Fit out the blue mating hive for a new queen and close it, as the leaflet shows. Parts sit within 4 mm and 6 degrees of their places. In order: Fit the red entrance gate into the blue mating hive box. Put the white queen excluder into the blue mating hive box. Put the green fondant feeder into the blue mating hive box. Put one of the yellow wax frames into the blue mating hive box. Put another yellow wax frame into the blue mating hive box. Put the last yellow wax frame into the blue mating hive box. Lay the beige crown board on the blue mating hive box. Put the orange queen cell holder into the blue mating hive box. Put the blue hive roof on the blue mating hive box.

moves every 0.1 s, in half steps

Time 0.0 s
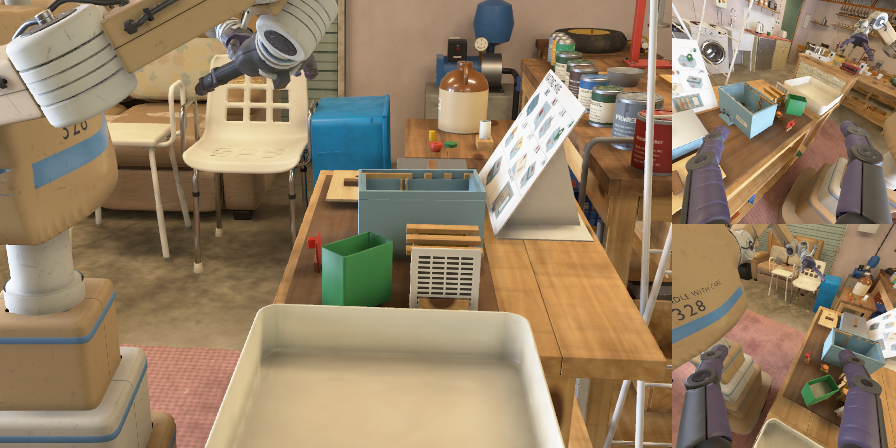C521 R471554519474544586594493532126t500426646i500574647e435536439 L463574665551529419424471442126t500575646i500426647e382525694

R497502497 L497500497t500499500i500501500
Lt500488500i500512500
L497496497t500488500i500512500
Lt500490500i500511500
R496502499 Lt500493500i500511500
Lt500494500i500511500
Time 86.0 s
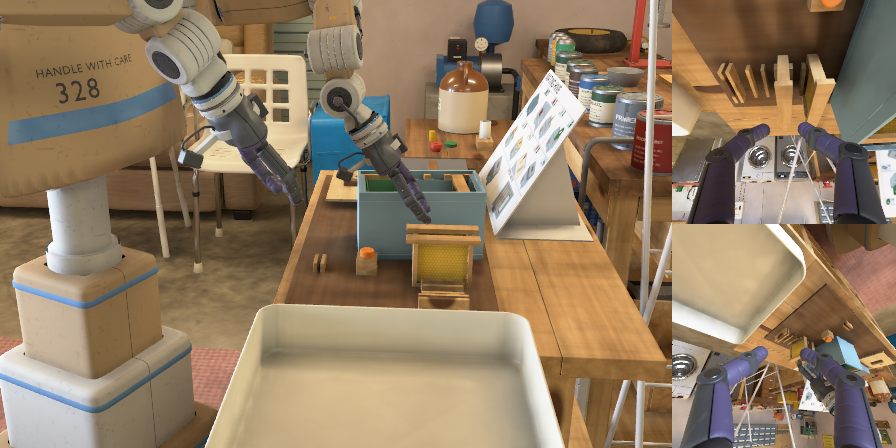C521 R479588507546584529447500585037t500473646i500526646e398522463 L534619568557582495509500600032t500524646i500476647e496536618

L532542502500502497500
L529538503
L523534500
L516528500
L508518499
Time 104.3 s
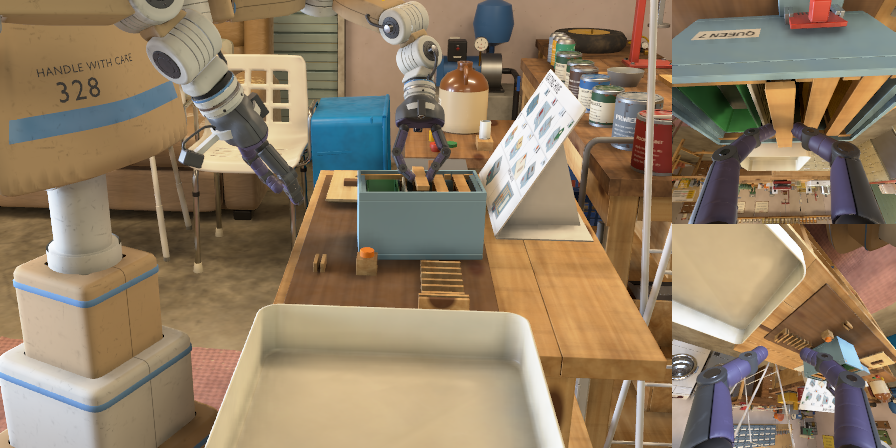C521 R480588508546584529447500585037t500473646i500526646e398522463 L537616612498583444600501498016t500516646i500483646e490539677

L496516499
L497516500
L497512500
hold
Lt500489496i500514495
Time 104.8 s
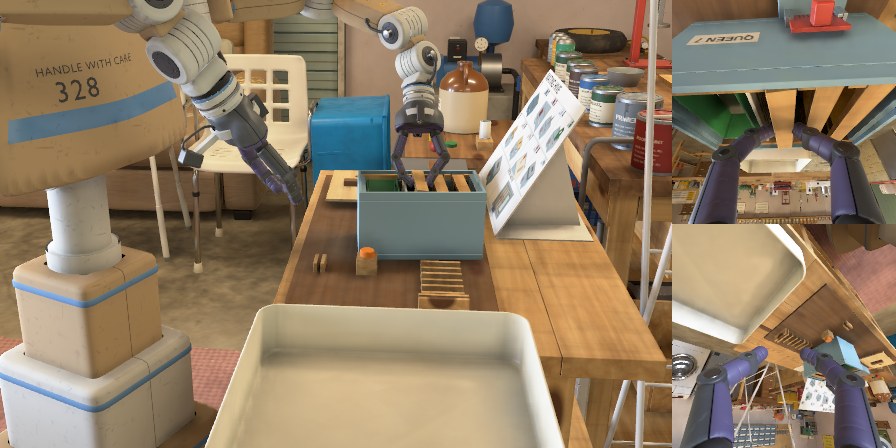C521 R480588508546584529447500585037t500473646i500526646e398522463 L537618612499583444600500498016t500517646i500483646e490540676

hold
L497504500
L497484500
L496460499
L496438499
L496430499
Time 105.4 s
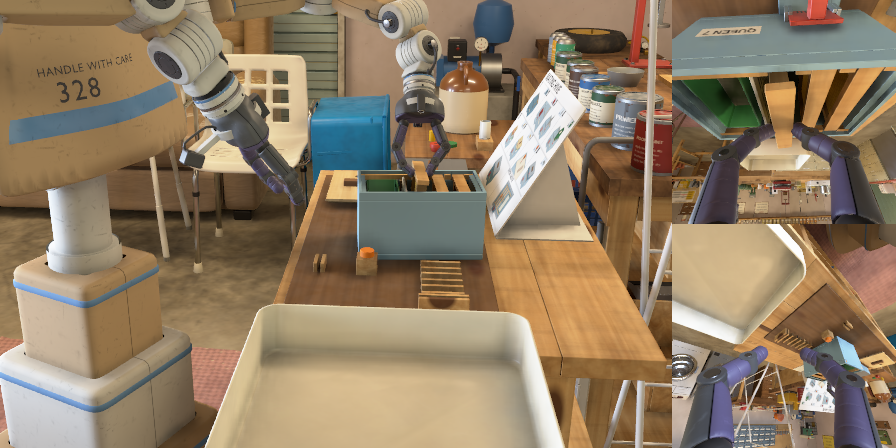C521 R480588508546584529447500585037t500473646i500526646e398522463 L537612613499583444600500498017t500516646i500483646e489537678

L496426499e497464497
L496430499e498462493
L497440495498500499500e498468493
L498454493
L497474495
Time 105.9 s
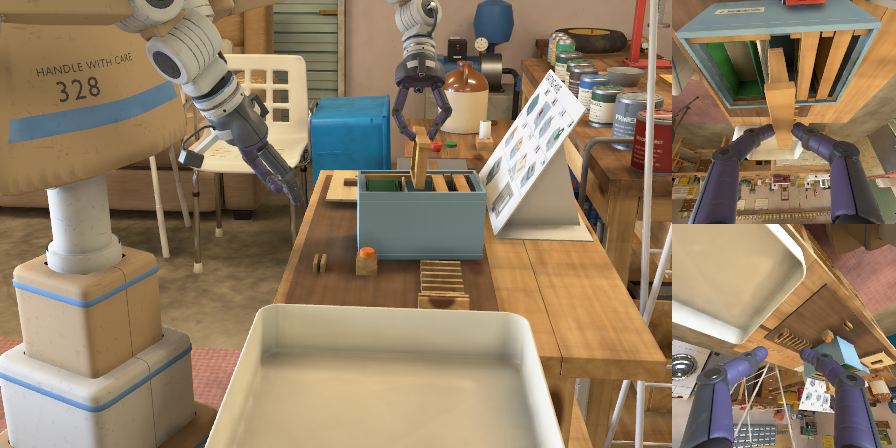C521 R480588508546584529447500585037t500473646i500526646e398522463 L537595612500582443600499498017t500516646i500483646e487530679

hold
hold
hold
L496500499
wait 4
L497504500500500497500
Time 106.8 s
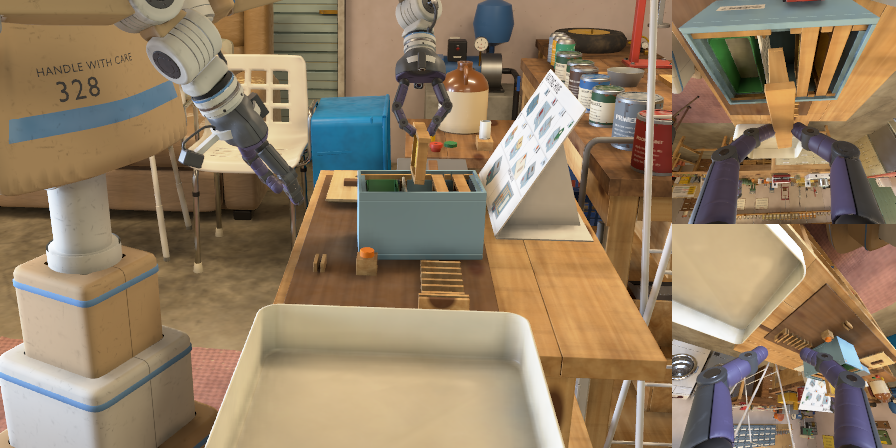C521 R480588508546584529447500585037t500473646i500526646e398522463 L537594612499582443600500498017t500516646i500483646e487529678

L496506502501500493500
L496508502500500490500
L496514502499498492500
L494534501
L494556501500500497500
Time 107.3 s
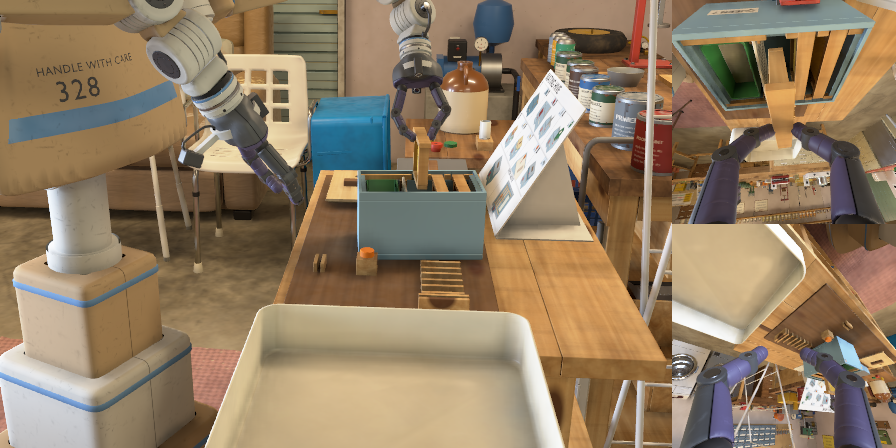C521 R480588508546584529447500585037t500473646i500526646e398522463 L537598612504582443600494499017t500516646i500483646e486532681

L497574500
L497578500
L497566500
L496546499
L496522499
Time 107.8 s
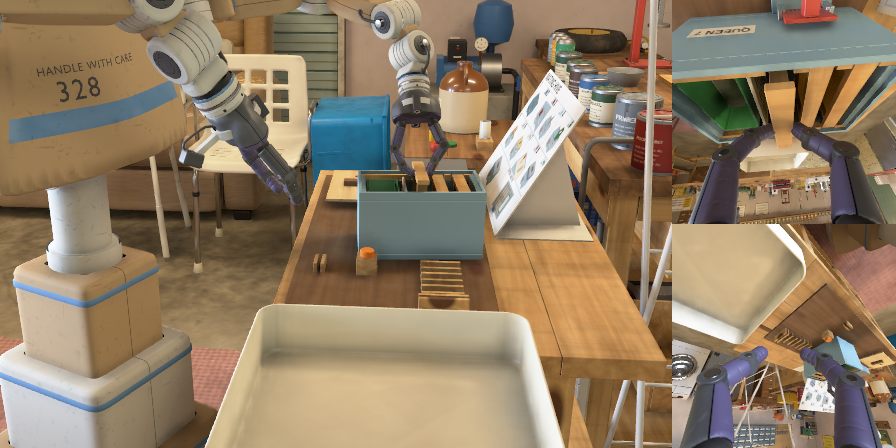C521 R480588508546584529447500585037t500473646i500526646e398522463 L537614612504582443600493498017t500516646i500483646e487538680

hold
L497500500
hold
hold
L498504499
L500508500502500501500
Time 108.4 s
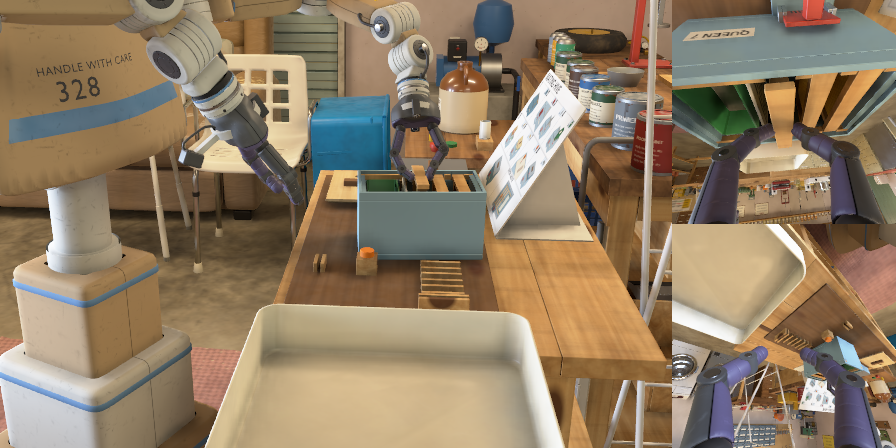C521 R480588508546584529447500585037t500473646i500526646e398522463 L537616612505582443600493499017t500516646i500483646e487539680

L498514499
L498516499
L496518499
L496518499
hold
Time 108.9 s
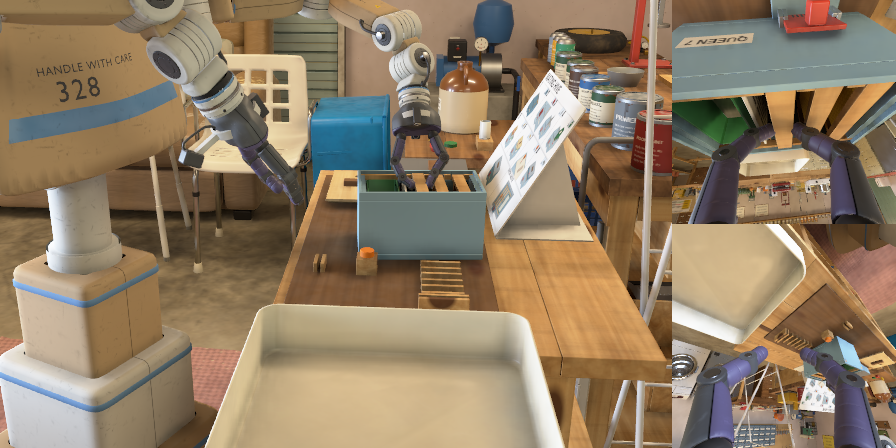C521 R480588508546584529447500585037t500473646i500526646e398522463 L537619612504582443600494498016t500516646i500483646e488540679

L497506500
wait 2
Lt500494498i500507498
Lt500499500i500501500
Lt500502500i500498500
Lt500503500i500496500
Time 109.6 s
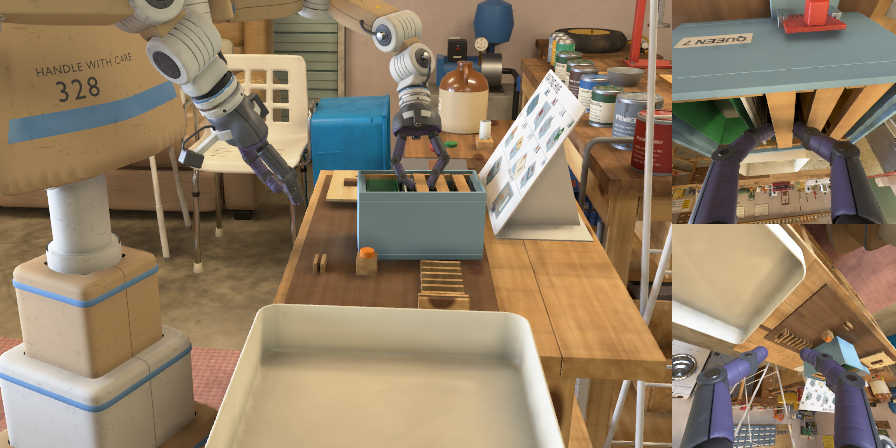C521 R480588508546584529447500585037t500473646i500526646e398522463 L537619612504582443600494498018t500518646i500483646e488540679

hold
hold
Lt500503500
Li500495501
L494490501t500503500i500494501
L496468502t500504501i500493502
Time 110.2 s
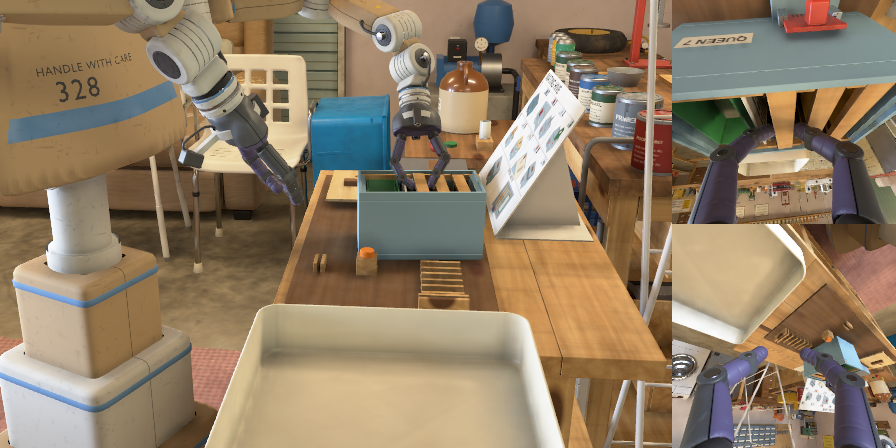C521 R480588508546584529447500585037t500473646i500526646e398522463 L537619612504583444600494498022t500520645i500481645e488540679

L497450500
L496448499t500501500i500500501
L497462497i500502500
L497480497
hold
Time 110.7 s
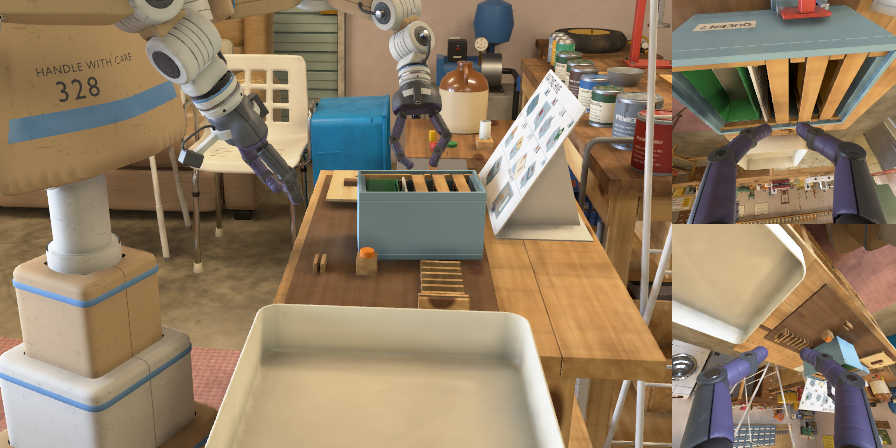C521 R480588508546584529447500585037t500473646i500526646e398522463 L537609612504583444600494499027t500522646i500478647e487537681

hold
hold
B500502503
B500507514
B499514530
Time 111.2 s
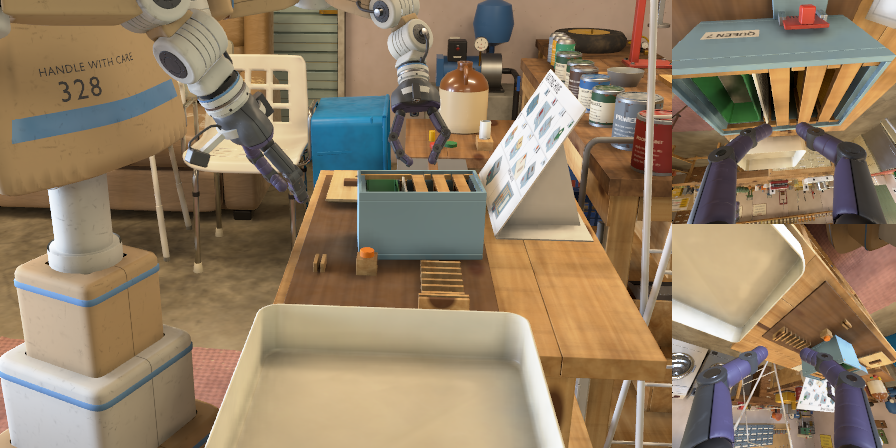C521 R482588511545584530445500584037t500473646i500526646e400522465 L537609617506583444600494501027t500522646i500479647e486537683

B498522546
B498528559
B497532568
B497534574
B497535576
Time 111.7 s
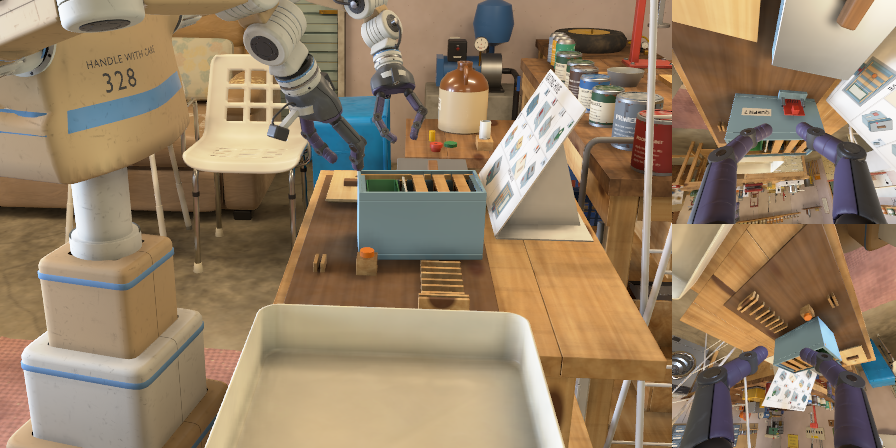C521 R502588549537584539428500569037t500473646i500526646e430522483 L531609665518583447597494523027t500522646i500479647e468537715

B497533572
B497529562
B498524551
B499517535
B499509518
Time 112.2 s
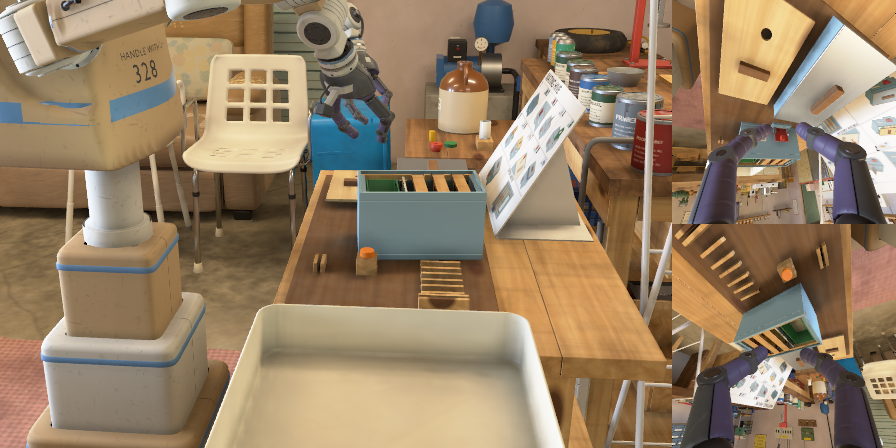C521 R510588582530584545417500555037t500473646i500526646e454522506 L519609701528582450591494541027t500522646i500479647e446537741

hold
hold
hold
hold
R489500478 L487510497500488500500t500502501i500497500 B500500500
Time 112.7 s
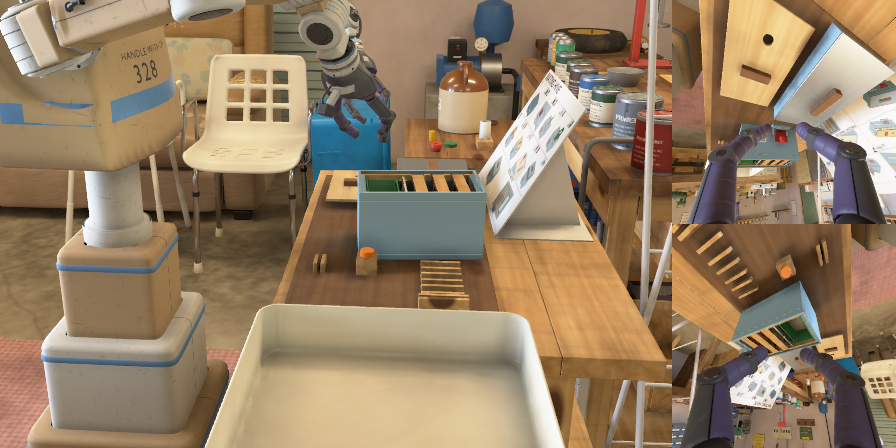C521 R510588582529584545416500555037t500473646i500526646e455522508 L518609701528583451591494541027t500522646i500478647e444537742

R479500450 L478518490499472502500t500503501
R467500423 L464528481497456500500t500502500
R463500412 L456534478497444500500
R467500423 L452538477496438502500
R477502446 L452540477494436501500
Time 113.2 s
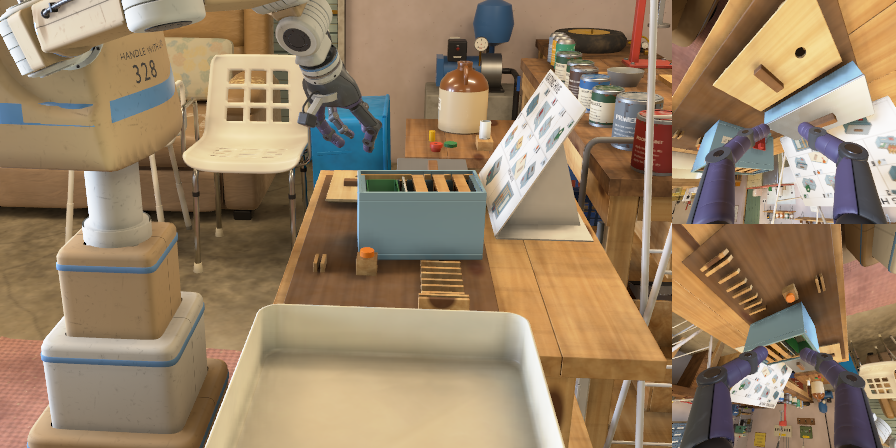C521 R503588564530584546416500555037t500473646i500526646e445523493 L509617697546582466564496577032t500525646i500476647e433542748

R488502473 L452544477494434501500
L452544477496434502500
L458548476496436502500
L469548478497444500500e564504472
L487544484498462499500
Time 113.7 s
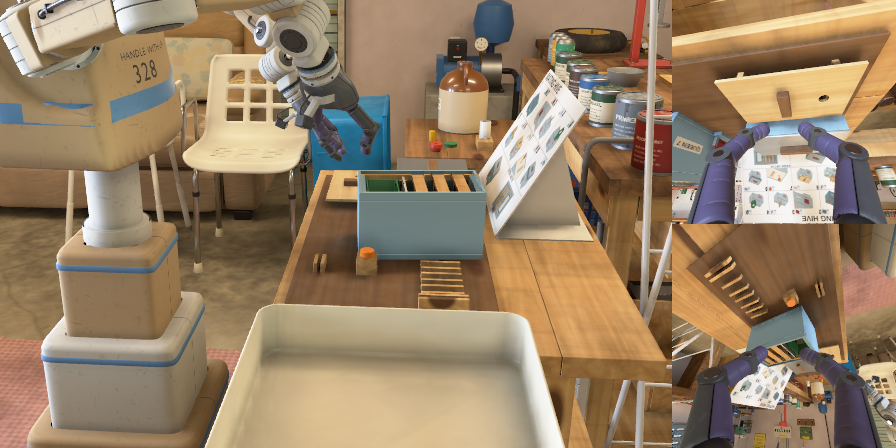C521 R503588562530584545416500555037t500473646i500526646e443524491 L500628692557582491516500599032t500525646i500476647e438546746

L502536491500478500500
L503522497
L501508498
hold
hold
L498502499
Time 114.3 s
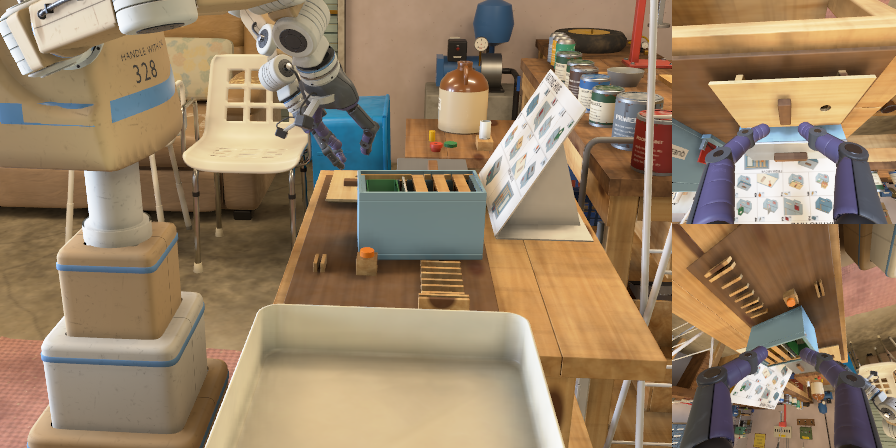C521 R503588562530584545416500555037t500473646i500526646e443524491 L501632691557582494510500600032t500525646i500476647e444547743

hold
L497502500
L499502502
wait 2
L497502500
hold
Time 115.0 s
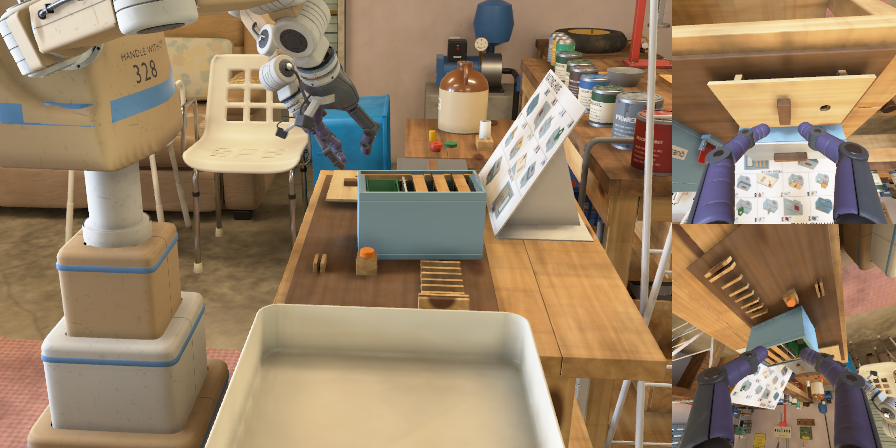C521 R503588562529584545416500555037t500473646i500526646e443524491 L501632692557582494510500599032t500525646i500476647e444547743

L506512499
L520528498
L529540495
L531542497
L528538497500498497500
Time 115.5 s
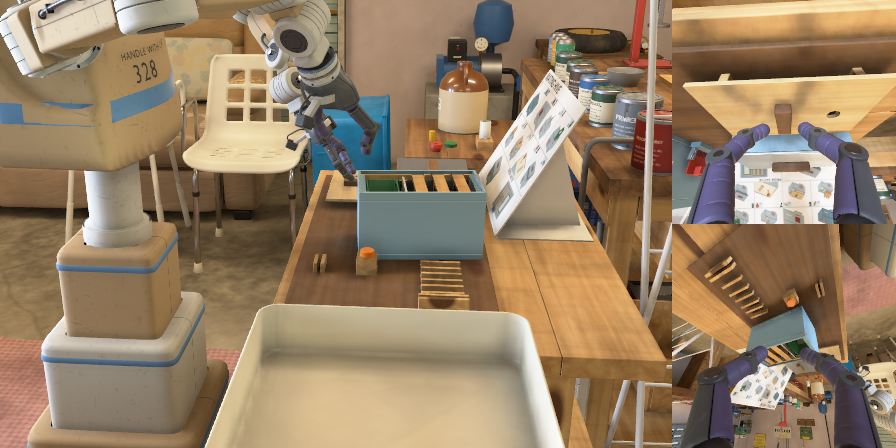C521 R503588562529584545416500555037t500473646i500526646e443524491 L507640691557582494510500600032t500525646i500476647e448550740

L521532496
L512522497
hold
L500506500t500501500
hold
hold
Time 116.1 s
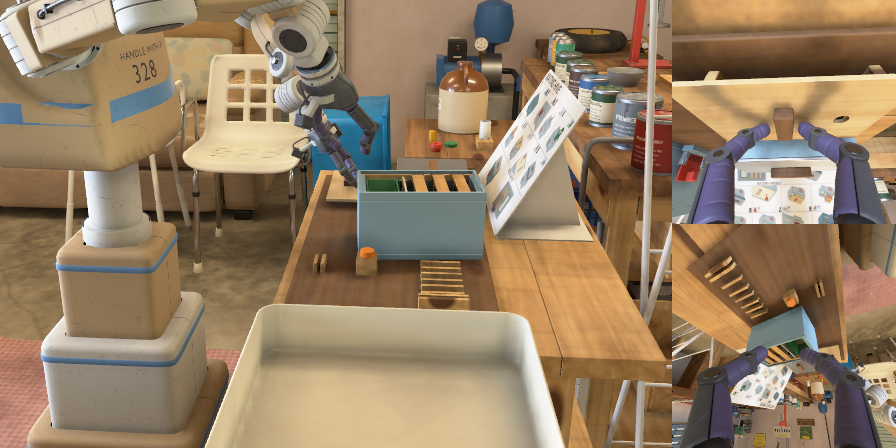C521 R503588562530584545416500555037t500473646i500526646e443524491 L510643691558581495509500600032t500525646i500476646e450552738

Lt500496500i500505500
hold
hold
Lt500496500i500505500
Lt500496500i500505500
Lt500496500
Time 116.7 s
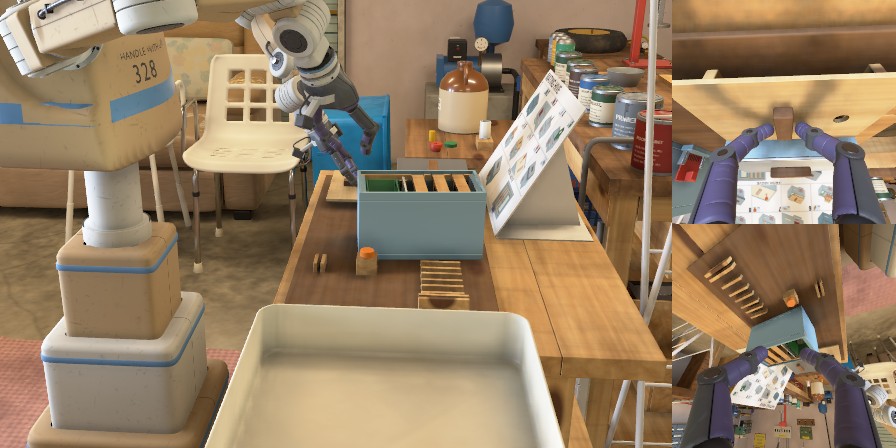C521 R503588562529584545416500555037t500473646i500526646e443524491 L510643691558581495509500600022t500521646i500481647e450552738

Lt500495500i500505500
Li500505500
Lt500495500i500500499
Lt500496499i500506498
Lt500488495i500519492
L496506499t500481491i500530485
